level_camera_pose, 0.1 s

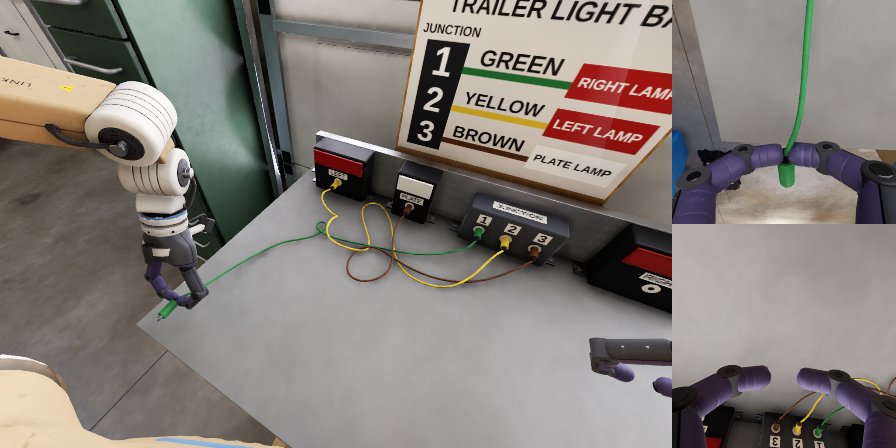R 298 299 77, 6 99 16, -94 0 35, 20, tips 0 -18 130, 0 18 130. L -275 429 230, -13 93 -34, 93 -1 -36, 2, tips 0 11 129, 0 -8 130. Base. Head 21 45. Camera 480, 0 71 70, 100 0 0
R574575269506599516406500535020t500500500i500500500 L431607307487593466593499464002t500500500i500500500 B500500500 E500500

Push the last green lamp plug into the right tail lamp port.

L431602308487593465593499464000t500488492i500518488
